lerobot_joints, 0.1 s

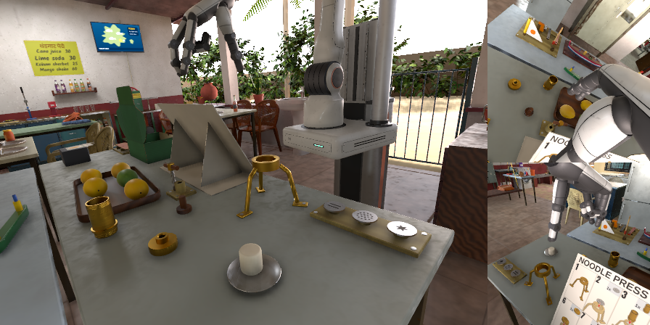R joints -9 -17 117 -21 51 0, 533 76 1163, 0 0 -100, 100 0 0, 136, tips 21 -16 175, 33 148 177, 9 149 178, -14 57 94, -30 55 85. Torso joints 516. Base. Camera 798 739 1115, -43 -85 -30, -88 47 -9
{"j1.pos": -9.1, "j2.pos": -17.1, "j3.pos": 116.9, "j4.pos": -21.4, "j5.pos": 51.1, "j6.pos": -0.4, "grip.pos": 100, "thumb_x.pos": 21.3, "thumb_y.pos": -15.8, "thumb_z.pos": 175.2, "index_x.pos": 33.1, "index_y.pos": 147.7, "index_z.pos": 177.4, "middle_x.pos": 8.8, "middle_y.pos": 149.1, "middle_z.pos": 178.0, "ring_x.pos": -14.2, "ring_y.pos": 57.3, "ring_z.pos": 93.9, "little_x.pos": -30.1, "little_y.pos": 55.2, "little_z.pos": 84.9, "t1.pos": 515.7, "forward.pos": 0.0, "left.pos": 0.0, "turn_left.pos": 0.0}

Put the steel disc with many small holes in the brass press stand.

{"j1.pos": -12.4, "j2.pos": -17.8, "j3.pos": 119.3, "j4.pos": -24.0, "j5.pos": 49.7, "j6.pos": 5.0, "grip.pos": 95, "thumb_x.pos": 21.3, "thumb_y.pos": -7.8, "thumb_z.pos": 177.2, "index_x.pos": 34.1, "index_y.pos": 138.7, "index_z.pos": 178.4, "middle_x.pos": 8.8, "middle_y.pos": 141.1, "middle_z.pos": 178.0, "ring_x.pos": -14.4, "ring_y.pos": 57.5, "ring_z.pos": 94.0, "little_x.pos": -29.9, "little_y.pos": 55.0, "little_z.pos": 85.3, "t1.pos": 515.7, "forward.pos": 0.1, "left.pos": 0.0, "turn_left.pos": 0.0}
